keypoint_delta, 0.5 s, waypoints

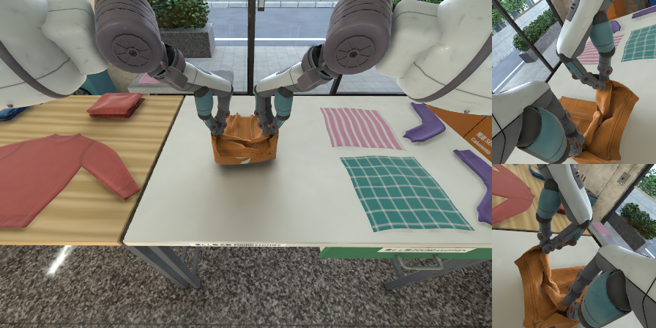R 64 297 394, 0 100 0, -67 0 74, 0, tips 19 53 152, 32 65 154, 4 63 155. L -75 299 396, 0 100 -1, -67 0 -74, 0, tips 20 -52 153, 30 -62 155, 6 -63 154. Base. Head 0 48. Camera 1275, 0 74 67, 100 0 0

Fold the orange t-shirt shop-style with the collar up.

R502470594503500497497499504t506530486i497482492m503488494 L503470594499501500499501500t505467485i498523489m501509495 B500500500
